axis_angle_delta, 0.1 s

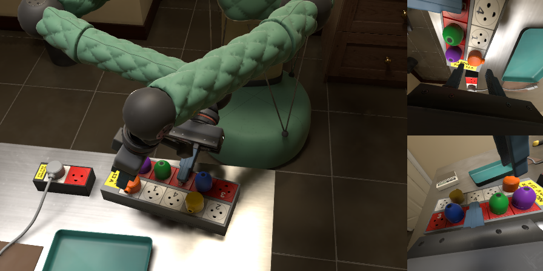R 884 -290 53, 87 -35 -33, -38 -93 -1, 0. L 903 -398 100, -13 -31 -94, 93 -37 -1, 50. Camera 1450 -251 836, -65 1 -76, 4 100 -2

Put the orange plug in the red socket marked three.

right position: 0.0 -0.1 -1.8; rotation: 0.20 0.98 0.02 2.6
left position: 0.0 0.1 -0.1
